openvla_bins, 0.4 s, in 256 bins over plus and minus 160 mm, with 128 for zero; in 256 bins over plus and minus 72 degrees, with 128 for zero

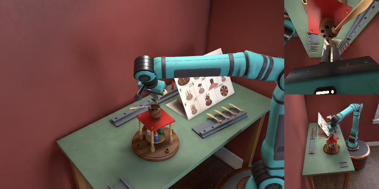R 66 11 1206, 25 49 83, -89 -23 40, 8. Camera 961, -4 -83 -56

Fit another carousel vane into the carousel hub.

128 133 132 128 128 129 0
